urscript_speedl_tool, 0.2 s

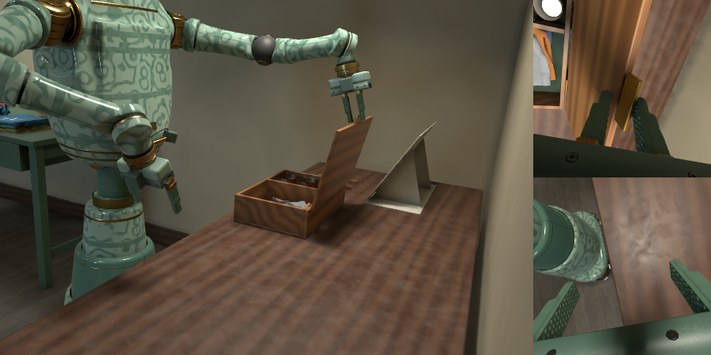R -227 359 991, 18 90 40, 89 3 -45, 101. L 271 182 1319, 27 95 -15, 86 -31 -41, 25. Base. Camera 516, 2 28 96, 100 -7 0

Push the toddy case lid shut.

speedl(in_tool([0.000, 0.000, 0.000, 0.00, 0.00, 0.00]), a=5) # right
rq_move(21) # right
speedl(in_tool([0.002, -0.020, -0.014, -0.03, 0.01, 0.00]), a=5) # left
rq_move(197) # left
set_base([0.000, 0.000, 0.00])
